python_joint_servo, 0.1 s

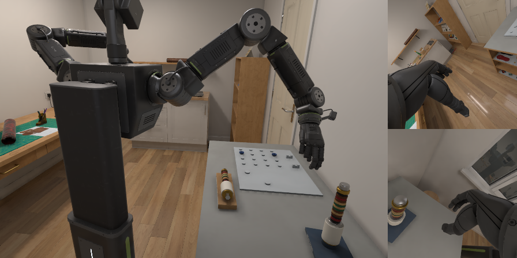R joints 152 39 116 98 -36 49 -54, 124 -651 321, 0 0 -100, -98 -18 0, 38, tips 12 14 104, 20 64 105, 5 65 105, -9 34 55, -18 33 50. L joints -9 121 30 125 98 -63 52, 443 265 513, 0 0 -100, -100 0 0, 81, tips 13 10 103, 18 -89 104, 3 -89 105, -11 -90 102, -24 -88 86. Torso joints 861. Base. Camera -583 -546 626, 88 36 -31, 38 -92 2
right.servo_j([2.660, 0.680, 2.020, 1.713, -0.629, 0.855, -0.938])
right.gripper.move(0.038)
right.move_thumb(0.012, 0.014, 0.104)
right.move_index(0.020, 0.064, 0.105)
right.move_middle(0.005, 0.065, 0.105)
right.move_ring(-0.009, 0.034, 0.055)
right.move_little(-0.018, 0.033, 0.050)
left.servo_j([-0.152, 2.108, 0.532, 2.176, 1.702, -1.093, 0.914])
left.gripper.move(0.081)
left.move_thumb(0.013, 0.010, 0.103)
left.move_index(0.018, -0.089, 0.104)
left.move_middle(0.003, -0.089, 0.105)
left.move_ring(-0.011, -0.090, 0.102)
left.move_little(-0.024, -0.088, 0.086)
torso.move(0.861)
base.move(0.000, 0.000, 0.000)

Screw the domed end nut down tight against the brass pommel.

finish()
